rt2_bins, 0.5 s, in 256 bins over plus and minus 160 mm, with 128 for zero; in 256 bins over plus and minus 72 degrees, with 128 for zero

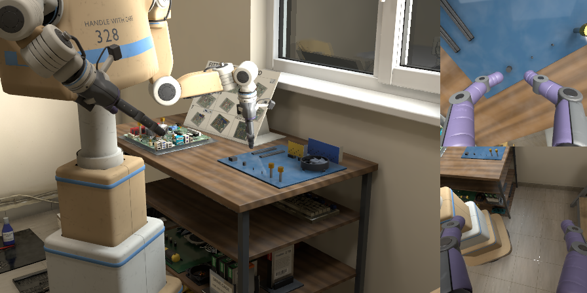R 324 -313 369, 19 74 -65, 93 -35 -12, 126, tips 0 -74 146, 0 74 147. L 265 463 98, 1 15 -99, 46 -88 -13, 27, tips 0 22 146, 0 -22 146. Base. Camera 921 -1224 651, -39 87 -30, 91 41 -1

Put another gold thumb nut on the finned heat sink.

0 129 128 128 128 128 128 0 128 128 128 128 128 128 196 85 122 116 130 126 200 128 128 128 128 128 128 128 128 128
